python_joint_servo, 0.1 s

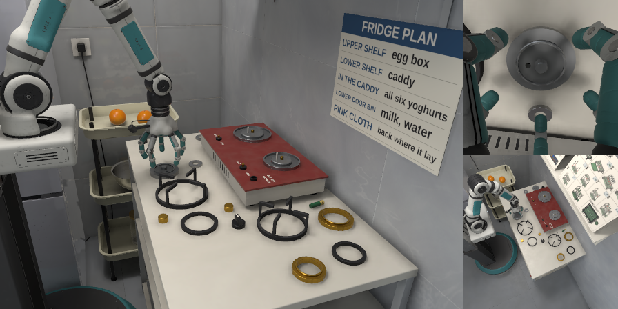R joints -14 20 133 0 26 -34, 425 91 65, 1 0 -100, 67 74 0, 111, tips 0 -64 147, 60 -19 147, 37 51 147, -37 51 147, -60 -19 147. Torso joints 697. Base. Camera 242 -1101 626, 31 85 -42, 94 -33 2
arm.servo_j([-0.244, 0.353, 2.327, -0.006, 0.453, -0.591])
arm.gripper.move(0.111)
arm.move_thumb(0.000, -0.064, 0.147)
arm.move_index(0.060, -0.019, 0.147)
arm.move_middle(0.037, 0.051, 0.147)
arm.move_ring(-0.037, 0.051, 0.147)
arm.move_little(-0.060, -0.019, 0.147)
torso.move(0.697)
base.move(0.000, 0.000, 0.000)

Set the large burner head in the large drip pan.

arm.servo_j([-0.243, 0.366, 2.328, -0.005, 0.441, -0.593])
arm.gripper.move(0.112)
arm.move_index(0.061, -0.019, 0.147)
arm.move_middle(0.038, 0.052, 0.147)
arm.move_ring(-0.038, 0.052, 0.147)
